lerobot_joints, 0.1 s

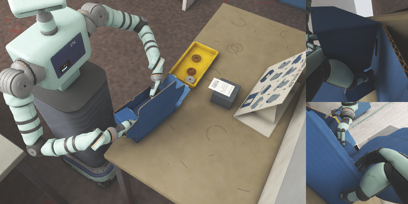R joints 16 24 -19 111 83 -65 -29, 435 -58 965, 33 40 -85, 24 84 49, 55, tips 13 7 105, 18 75 105, 3 74 105. L joints 22 54 -36 112 79 -41 -78, 463 164 934, 79 -14 -60, 26 96 12, 0, tips 18 -31 104, 17 -40 104, 4 -39 103. Torso joints 329. Base. Camera 816 -519 2063, -29 48 -83, 85 52 0
{"right_j1.pos": 15.8, "right_j2.pos": 23.5, "right_j3.pos": -18.6, "right_j4.pos": 111.3, "right_j5.pos": 82.7, "right_j6.pos": -65.2, "right_j7.pos": -29.3, "right_grip.pos": 68, "right_thumb_x.pos": 13.1, "right_thumb_y.pos": 6.9, "right_thumb_z.pos": 104.6, "right_index_x.pos": 17.6, "right_index_y.pos": 74.5, "right_index_z.pos": 105.0, "right_middle_x.pos": 3.0, "right_middle_y.pos": 74.1, "right_middle_z.pos": 105.2, "left_j1.pos": 21.6, "left_j2.pos": 53.7, "left_j3.pos": -36.4, "left_j4.pos": 112.0, "left_j5.pos": 79.3, "left_j6.pos": -41.0, "left_j7.pos": -78.4, "left_grip.pos": 0, "left_thumb_x.pos": 18.5, "left_thumb_y.pos": -31.5, "left_thumb_z.pos": 104.4, "left_index_x.pos": 17.5, "left_index_y.pos": -40.2, "left_index_z.pos": 104.5, "left_middle_x.pos": 3.9, "left_middle_y.pos": -39.0, "left_middle_z.pos": 102.5, "t1.pos": 329.0, "forward.pos": 0.0, "left.pos": 0.0, "turn_left.pos": 0.0}

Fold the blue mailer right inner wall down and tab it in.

{"right_j1.pos": 17.1, "right_j2.pos": 23.3, "right_j3.pos": -21.1, "right_j4.pos": 112.9, "right_j5.pos": 74.8, "right_j6.pos": -68.1, "right_j7.pos": -23.8, "right_grip.pos": 44, "right_thumb_x.pos": 13.0, "right_thumb_y.pos": 11.8, "right_thumb_z.pos": 104.6, "right_index_x.pos": 17.9, "right_index_y.pos": 68.3, "right_index_z.pos": 105.1, "right_middle_x.pos": 3.2, "right_middle_y.pos": 70.8, "right_middle_z.pos": 105.2, "left_j1.pos": 20.7, "left_j2.pos": 53.5, "left_j3.pos": -36.1, "left_j4.pos": 111.8, "left_j5.pos": 79.1, "left_j6.pos": -39.3, "left_j7.pos": -80.6, "left_grip.pos": 0, "left_thumb_x.pos": 22.5, "left_thumb_y.pos": -68.9, "left_thumb_z.pos": 81.3, "left_index_x.pos": 15.4, "left_index_y.pos": -17.0, "left_index_z.pos": 89.7, "left_middle_x.pos": 4.9, "left_middle_y.pos": -23.3, "left_middle_z.pos": 89.1, "t1.pos": 328.7, "forward.pos": 0.0, "left.pos": 0.0, "turn_left.pos": 0.0}
